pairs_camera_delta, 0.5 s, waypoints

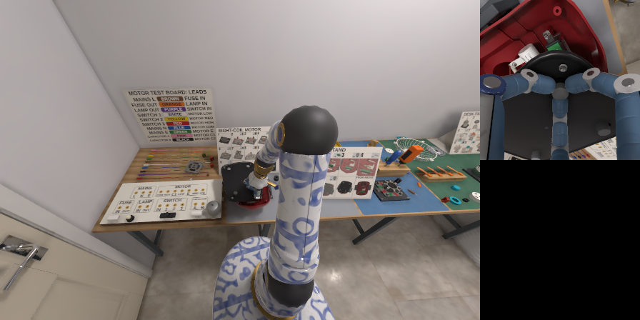R 73 152 793, -10 63 77, -84 36 -40, 14, tips 0 -15 133, 14 7 133, -13 8 133. Base. Head -15 45. Camera 1612, 0 -71 -71

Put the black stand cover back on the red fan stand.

position x=+41 y=+10 z=-4 rotation rx=-0.4 ry=+7.4 rz=+8.2 grip=-13 thumb thumb_x=+0 thumb_y=+12 thumb_z=-9 index index_x=-21 index_y=-8 index_z=-16 middle middle_x=+18 middle_y=-10 middle_z=-16 | base forward=+0 left=+0 turn_left=+0.0 | head pan=+0.2 tilt=+0.0
